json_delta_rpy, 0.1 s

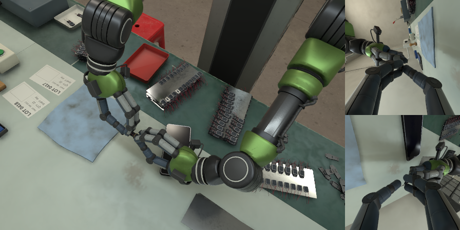R 443 -66 120, 23 62 -75, -33 78 54, 4, tips 0 -11 146, 12 10 147, -12 10 147. L 441 -18 110, 8 -99 6, 33 -3 -94, 0, tips 0 8 144, 12 -7 146, -12 -7 146. Camera 637 151 621, -49 -25 -84, -56 82 9

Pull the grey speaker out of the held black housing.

{"right": {"position": {"x": 0.2, "y": 0.2, "z": -0.5}, "rotation": {"roll": 1.4, "pitch": 0.3, "yaw": 0.5}, "grip": 0.03}}
